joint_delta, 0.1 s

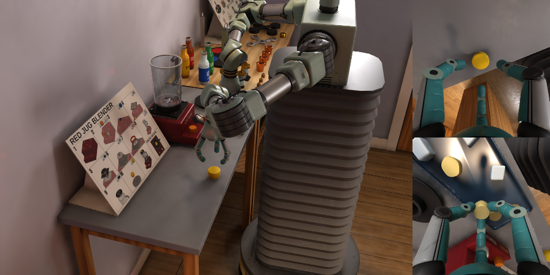R joints 76 33 -108 120 -140 88 141, 373 -127 59, 0 0 -100, -26 97 0, 26, tips 0 -20 146, 19 11 146, -18 10 146. L joints 76 60 -104 129 -139 89 -43, 348 273 90, 0 0 -100, 0 -100 0, 64, tips 0 40 146, 35 -20 147, -34 -20 146. Torso joints 466. Base. Camera 57 1598 1084, 19 -81 -56, -97 -23 0

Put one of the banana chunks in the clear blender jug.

R582495537524583548477485t500506497i491495496m508496496 L501500500501501501499499t500499500i499500499m500500500 T499 B500500500
